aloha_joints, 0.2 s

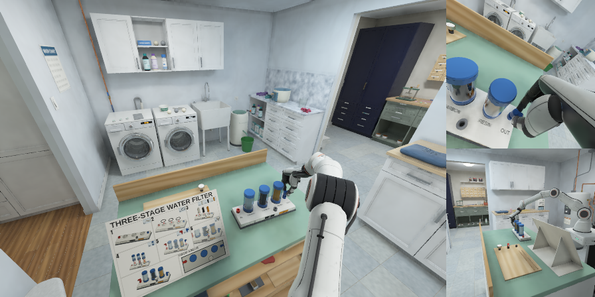R joints 39 50 64 19 57 -75, 708 -382 940, -8 9 -99, 100 6 -7, 2, tips 23 49 176, 23 81 178, 9 64 89, -14 60 80, -31 59 73. Torso joints 550. Base. Camera 31 136 1644, 86 -18 -48, -20 -98 0
[0.682, 0.874, 1.111, 0.332, 0.996, -1.306, 0.02, 0.023, 0.049, 0.176, 0.023, 0.081, 0.178, 0.009, 0.064, 0.089, -0.014, 0.060, 0.080, -0.031, 0.059, 0.073, 0.550, 0.000, 0.000, 0.000]

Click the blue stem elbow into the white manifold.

[0.681, 0.875, 1.115, 0.337, 0.990, -1.309, 0.00, 0.025, 0.067, 0.171, 0.026, 0.064, 0.172, 0.009, 0.064, 0.089, -0.015, 0.060, 0.080, -0.030, 0.059, 0.073, 0.550, 0.000, 0.000, 0.000]
